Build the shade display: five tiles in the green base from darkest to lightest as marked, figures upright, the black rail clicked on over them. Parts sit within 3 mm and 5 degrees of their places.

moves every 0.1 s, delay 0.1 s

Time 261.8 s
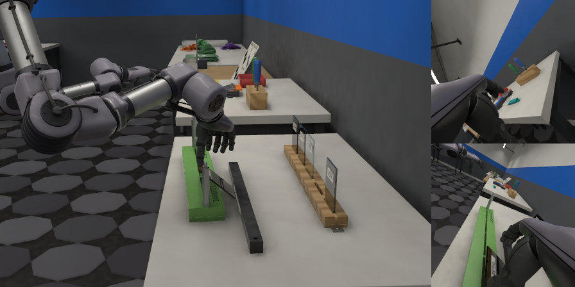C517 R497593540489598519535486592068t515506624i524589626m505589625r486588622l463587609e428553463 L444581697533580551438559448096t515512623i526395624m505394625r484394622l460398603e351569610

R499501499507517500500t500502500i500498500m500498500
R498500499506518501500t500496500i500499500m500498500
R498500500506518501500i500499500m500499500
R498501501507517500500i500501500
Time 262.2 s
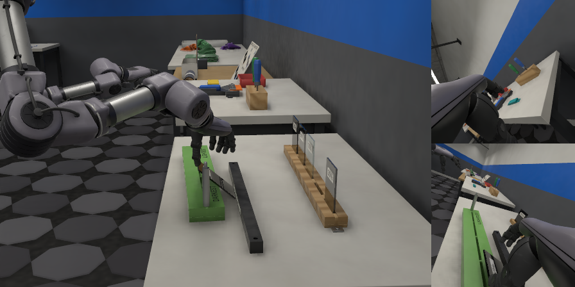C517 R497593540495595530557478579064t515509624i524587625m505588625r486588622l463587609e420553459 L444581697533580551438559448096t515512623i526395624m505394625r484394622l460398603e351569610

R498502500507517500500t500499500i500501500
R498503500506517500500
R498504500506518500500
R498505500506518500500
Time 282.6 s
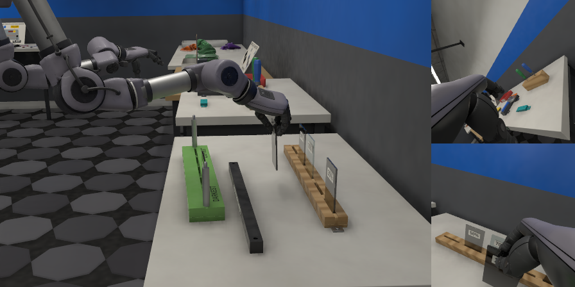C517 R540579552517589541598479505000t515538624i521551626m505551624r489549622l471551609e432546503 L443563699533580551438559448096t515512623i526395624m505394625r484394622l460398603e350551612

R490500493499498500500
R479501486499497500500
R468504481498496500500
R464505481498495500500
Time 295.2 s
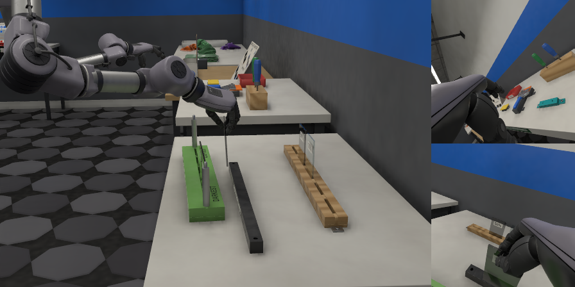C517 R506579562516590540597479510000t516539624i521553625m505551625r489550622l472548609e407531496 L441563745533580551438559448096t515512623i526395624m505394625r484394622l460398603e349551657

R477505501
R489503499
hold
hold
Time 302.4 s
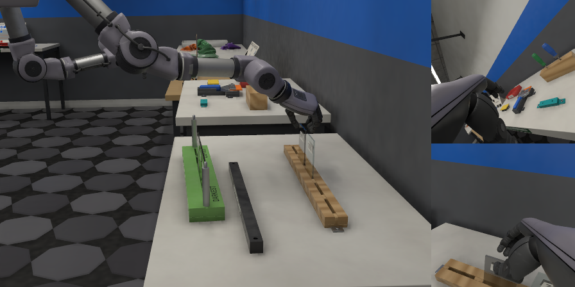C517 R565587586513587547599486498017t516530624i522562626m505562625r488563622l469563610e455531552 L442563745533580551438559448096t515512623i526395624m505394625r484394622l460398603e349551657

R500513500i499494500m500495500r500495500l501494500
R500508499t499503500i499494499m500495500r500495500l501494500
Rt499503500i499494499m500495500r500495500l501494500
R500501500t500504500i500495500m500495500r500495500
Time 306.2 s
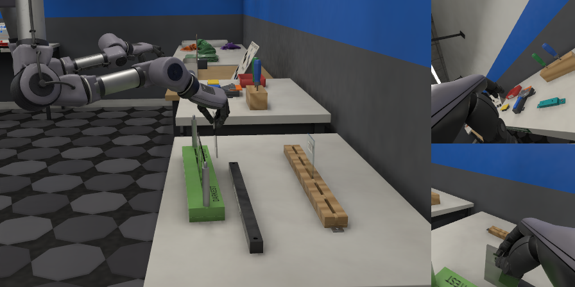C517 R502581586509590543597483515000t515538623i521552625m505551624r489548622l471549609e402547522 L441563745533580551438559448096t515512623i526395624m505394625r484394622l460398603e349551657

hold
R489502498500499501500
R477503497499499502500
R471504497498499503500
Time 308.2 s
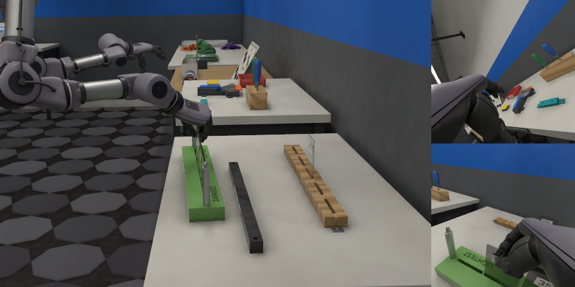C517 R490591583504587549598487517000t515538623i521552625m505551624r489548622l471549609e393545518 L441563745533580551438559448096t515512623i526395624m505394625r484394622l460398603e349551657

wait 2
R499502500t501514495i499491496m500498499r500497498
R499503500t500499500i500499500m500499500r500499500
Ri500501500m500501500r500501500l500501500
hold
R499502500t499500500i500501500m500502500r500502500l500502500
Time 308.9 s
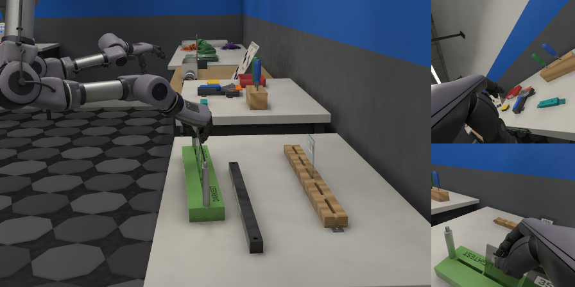C517 R490591583504587549598486517001t516536624i521553625m505552625r489549622l471549609e392545518 L442563745533580551438559448096t515512623i526395624m505394625r484394622l460398603e349551657

R500500500t500499500i500501500m500502500l500502500
R500499500t500495500i501505500m500505500r500505500l499505500
R500497500t500491500i501513500m500510500r499506499l498511501
R500492500t500491501i501511500m500511501r499511500l497514501
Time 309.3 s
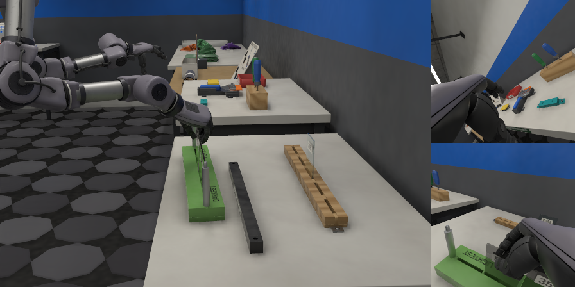C517 R490592583504587549598487517005t515535624i521555625m505554624r489551622l471552609e392545518 L442563745533580551438559448096t515512623i526395624m505394625r484394622l460398603e349551657

R500483500t500495501r499508499
R501470500t500499501r499509500l499506500
R506462498500501500500t500501500m500502500
R522472493500502500500
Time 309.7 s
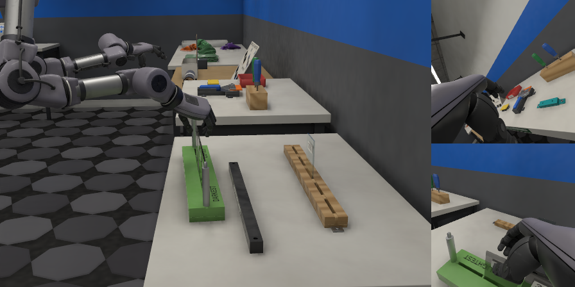C517 R490585583504587549598487517024t515527625i522566625m505565625r488562621l468566610e393544515 L441563745533580551438559448096t515512623i526395624m505394625r484394622l460398603e349551657

R539486488500503500500l500501500
R549497486500503500500
R551501485500504499500
R550503484500504499500
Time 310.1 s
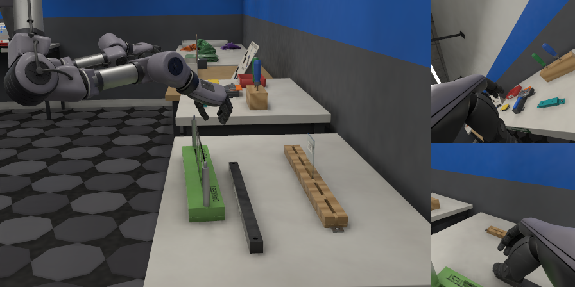C517 R506577578505587549598487513023t515528625i522566625m505566625r488566621l468567609e411540509 L442563745533580551438559448096t515512623i526395624m505394625r484394622l460398603e349551657

R551503484500504500500
R551502484500504500500
R550502485500504499500
R550503484499504499500
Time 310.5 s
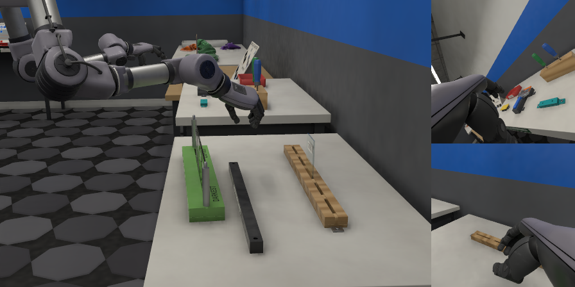C517 R525578572508587549599487508023t515528625i522566625m505566625r488566621l468567609e423538511 L442563745533580551438559448096t515512623i526395624m505394625r484394622l460398603e349551657

R551503484499504500500
R551503484499504500500
R549503485500504499500
R546503486500504499500
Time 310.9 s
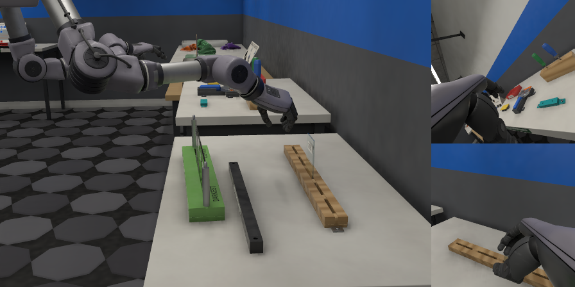C517 R548579564510587548599487503023t515528625i522566625m505566625r488566621l468567609e442534522 L442563745533580551438559448096t515512623i526395624m505394625r484394622l460398603e349551657

R542503488499503499500
R530502492499502500500
R519502495499502500500
R509502497
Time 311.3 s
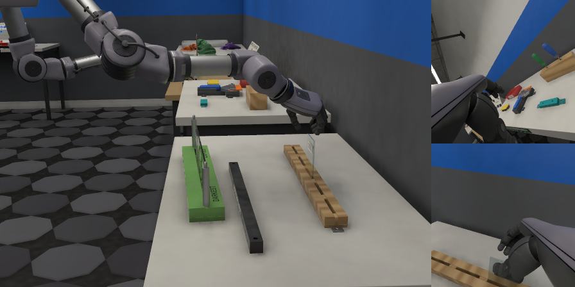C517 R563580560512587548599486499023t515528625i522566625m505566625r488566621l468567609e452529529 L442563745533580551438559448096t515512623i526395624m505394625r484394622l460398603e349551657

hold
hold
hold
hold
R500513500t500502500i500498500m500498500r500499500l500498500
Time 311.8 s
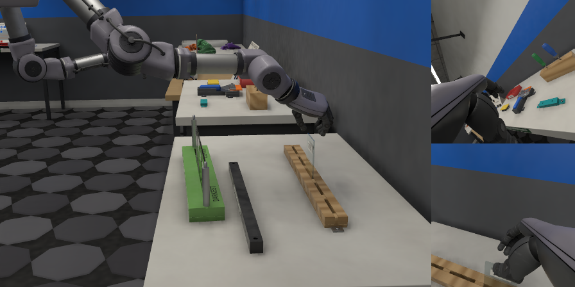C517 R565580559513587547599486498023t515528625i522566625m505566625r488566621l468567609e454528532 L441563745533580551438559448096t515512623i526395624m505394625r484394622l460398603e349551657

R500524500t500506500i500495500m500495500r500496500l501495500
R500527501l501495500
R500521500t500505500i499495500m500495500r500496500l501494500
R500514500t500505500i499495500m500495500r500496500l501494500
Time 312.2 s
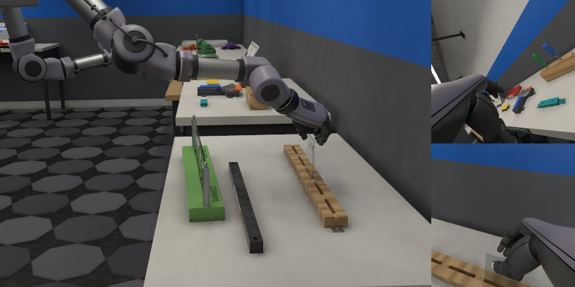C517 R565588559513587547599486498015t515532625i522562625m505562625r488563621l469563610e456527535 L441563745533580551438559448096t515512623i526395624m505394625r484394622l460398603e349551657

R500508500t500505500i499494500m500495500r500496500l501494500
Rt500505500i499494500m500495500r500496500l501494500
Rt500505500i499494500m500495500r500496500l501495500
Rt500505500i499494500m500495500r500496500
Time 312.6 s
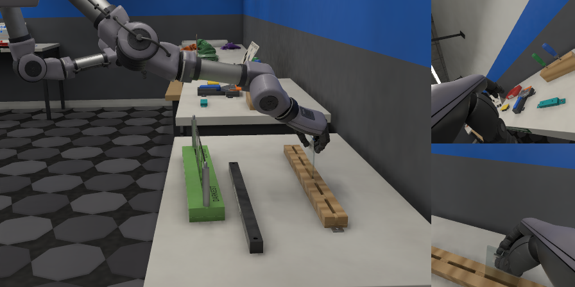C517 R565592559513587547599486498003t515538625i521556626m505556625r488558621l470556610e458526538 L442563745533580551438559448096t515512623i526395624m505394625r484394622l460398603e349551657

Rt500506498i500496498m500499499r500495500l501496500
Rt502518492i499491495m500497497r501493500l500497499
Rt503529486i499486493m500494496l500497499
Rt504532484i499484493r500496498l500496499
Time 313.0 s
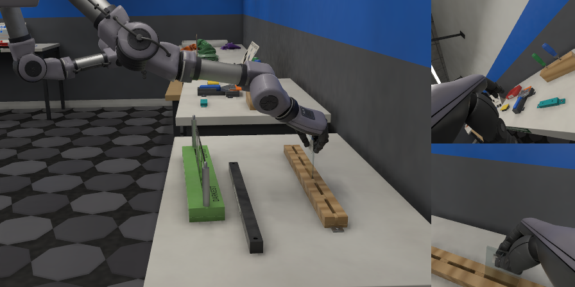C517 R565592559513587547599486498000t515538625i521553625m505554625r489553622l471553610e458526538 L442563745533580551438559448096t515512623i526395624m505394625r484394622l460398603e349551657

Rt504530485m500493497r500494497l500497499
R500499500l500496499
R500493500m500494497r500495498l500496499
R500485499l500497499
R496473499
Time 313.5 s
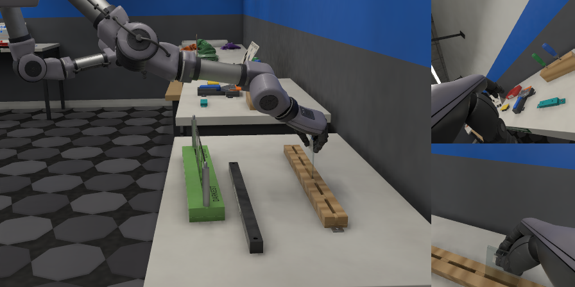C517 R565591559513587547599486499000t515540624i521553625m505553625r489553622l471553610e458527537 L441563745533580551438559448096t515512623i526395624m505394625r484394622l460398603e349551657

R488466500500500500500l500496499
R471474504499499500500i499483492l499498500
R456489510499497499500l499499500
R451499522500496499500l499499500
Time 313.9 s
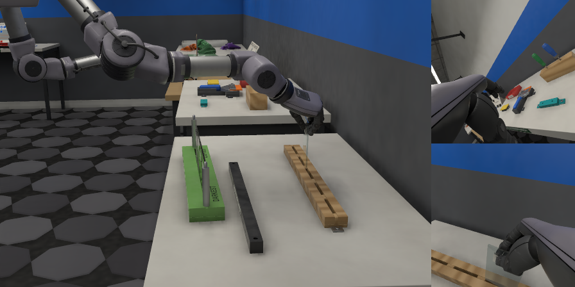C517 R560579559513588546599486499000t515540624i521554626m505553624r489551621l471550609e449531527 L442563745533580551438559448096t515512623i526395624m505394625r484394622l460398603e349551657

R455501532500496500500r500496498l499499500
R459500539500497500500t505529486l498499500
R460501541500497500500l498498499
R461502540499496499500l498499500
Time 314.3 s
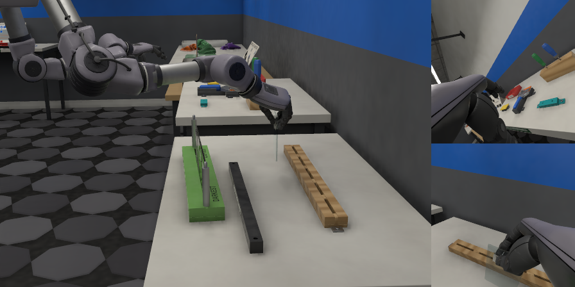C517 R541579571512588546599485504000t515540624i521554626m505553624r489551621l471550609e433539522 L442563745533580551438559448096t515512623i526395624m505394625r484394622l460398603e349551657

R462501539499496499500l498499500
R462500540499497500500l498500500
R462500540500497500500t504529486m500495498l500498499
R462501541499496500500
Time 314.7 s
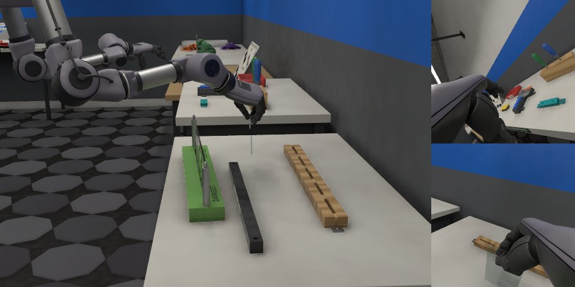C517 R525579588511589545598484508000t516540624i521554626m505553624r489551621l471550609e421547531 L441563745533580551438559448096t515512623i526395624m505394625r484394622l460398603e349551657

R462502539499496500500
R461503534499497500500l499500500
R463505525500497499500
R470506514
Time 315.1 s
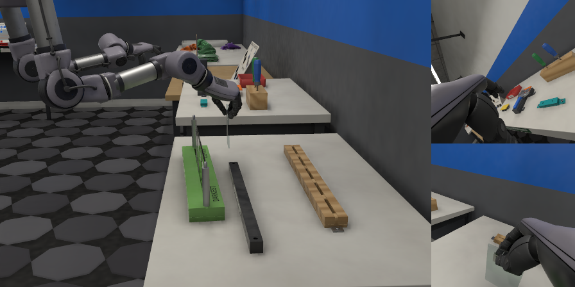C517 R509580604510589544598483513000t516541624i521554626m505553625r489551621l471549609e407552546 L442563745533580551438559448096t515512623i526395624m505394625r484394622l460398603e349551657

R480505505500498500500
R491503500
hold
R500500500
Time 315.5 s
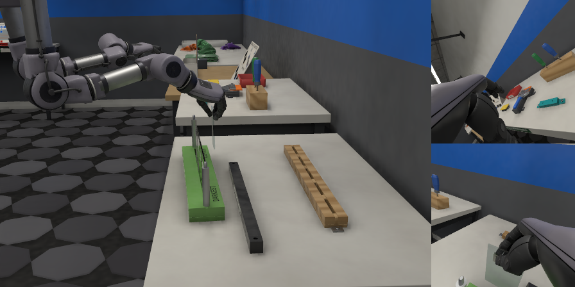C517 R500582607509589544597482515000t516541624i521554626m505553625r489551621l471550609e398553550 L441563745533580551438559448096t515512623i526395624m505394625r484394622l460398603e349551657

hold
R498500500
R488501499499499501500
R476502499499498501500
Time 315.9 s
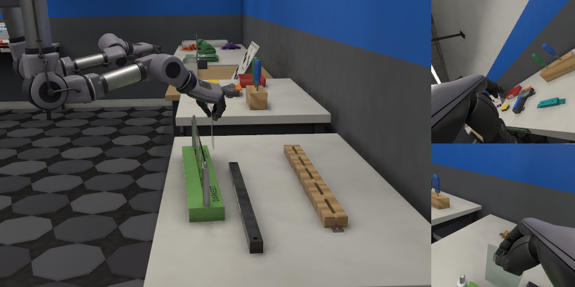C517 R499582607509589544597483516000t516541624i521554626m505553625r489551621l471550609e397553550 L442563745533580551438559448096t515512623i526395624m505394625r484394622l460398603e349551657

R469503498499498501500
R471504498500498501500
R482506499
R493509500500499500500
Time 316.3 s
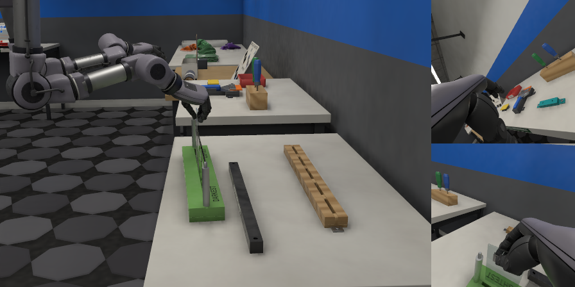C517 R488583607506590543597484518000t516541624i521554626m505553625r489551621l471550609e387552551 L441563745533580551438559448096t515512623i526395624m505394625r484394622l460398603e349551657

R499508502
R500506503501500500500
R500505500503500501500
R500504496504500501500
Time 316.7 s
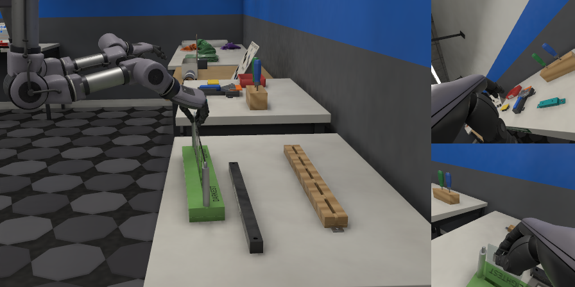C517 R487586608506590544597484519000t516541624i521554626m505553625r489551621l471550609e385552551 L441563745533580551438559448096t515512623i526395624m505394625r484394622l460398603e349551657

hold
R500501499
hold
hold
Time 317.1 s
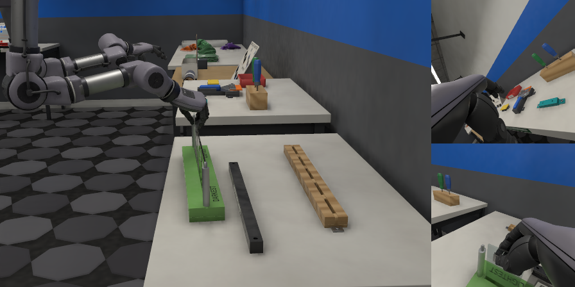C517 R487587607506588547597484518000t516541624i521554626m505553625r489551621l471550609e386552548 L442563745533580551438559448096t515512623i526395624m505394625r484394622l460398603e349551657

R500505497502500500500t503528486i498482491m500496498
R501510496503500500500
R501511495503500500500
R500508498
